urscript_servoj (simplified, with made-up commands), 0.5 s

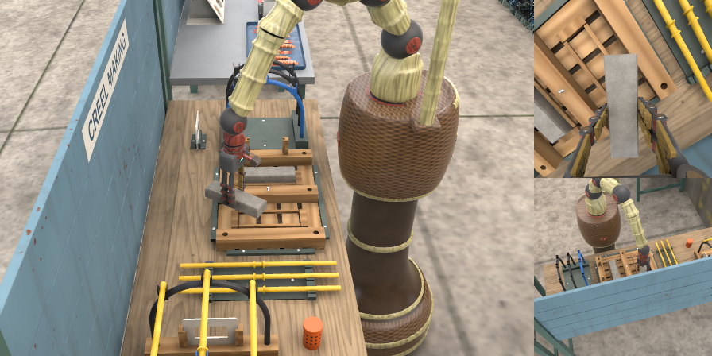R joints -24 35 38 81 0 26 58, 563 241 123, 1 0 -100, 55 83 1, 55. Torso joints 374. Base. Camera 532 1703 1324, -4 -79 -61, -100 4 1
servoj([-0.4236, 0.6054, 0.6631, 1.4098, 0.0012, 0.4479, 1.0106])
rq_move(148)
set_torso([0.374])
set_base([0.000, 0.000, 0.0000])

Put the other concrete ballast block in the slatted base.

servoj([-0.4877, 0.5188, 0.7574, 1.5521, 0.0078, 0.3049, 0.7028])
rq_move(167)
